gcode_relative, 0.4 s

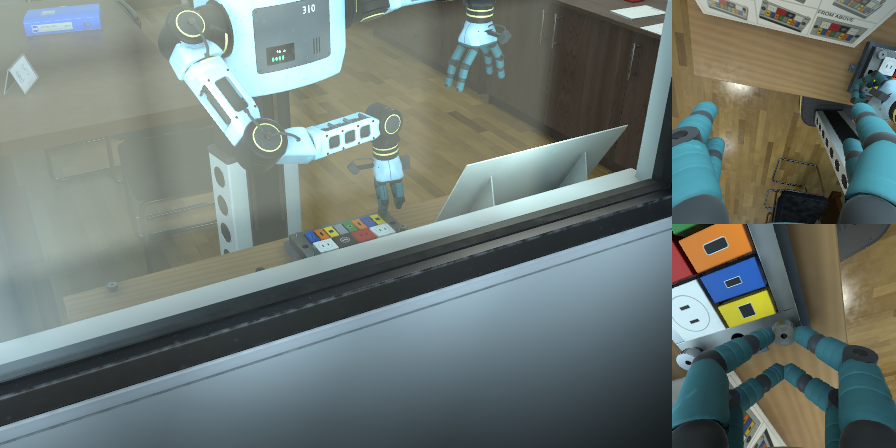R 288 139 63, 3 8 -100, -88 47 1, 14, tips 18 -15 130, 19 15 131, -19 6 127, -19 -6 127. L 322 361 337, 0 0 -100, 0 -100 0, 112, tips 19 66 131, 19 -66 131, -19 -66 131, -19 66 131. Base. Camera 1537 -896 966, -71 49 -51, 59 81 -3

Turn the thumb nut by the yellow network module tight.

T1 G91 G1 X7.1 Y-11.3 Z-0.1 A0.0 B0.1 C-42.4 S0.0
